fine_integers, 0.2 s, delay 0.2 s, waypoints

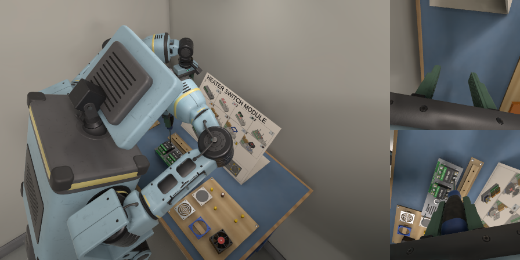R 379 69 210, 5 -4 -100, 73 68 1, 29. L 600 317 125, 0 0 -100, -100 1 0, 51. Base. Camera 79 -553 973, 36 53 -76, 85 -53 4
37949,6896,21005,12273,28227,-270,2885,60025,31691,12526,-22151,22262,-93,5050,0,0,0

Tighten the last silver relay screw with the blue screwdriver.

38055,7066,20805,-2218,30621,111,5,60030,31661,12626,-22153,22257,-104,5050,48,63,-5
